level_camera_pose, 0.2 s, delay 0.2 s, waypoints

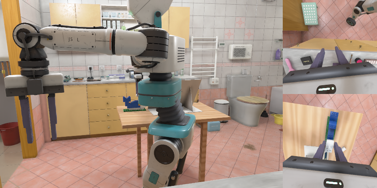R -34 328 1686, 0 100 1, -17 0 99, 36. L -270 214 514, 0 100 0, 93 0 37, 46. Base. Camera 475, 0 19 98, 100 1 0
R492582672500600501483500599036 L432553379500600500593500537046 B500500500

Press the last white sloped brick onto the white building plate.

R492581672500600500483500599046 L433553378500600500593500537046
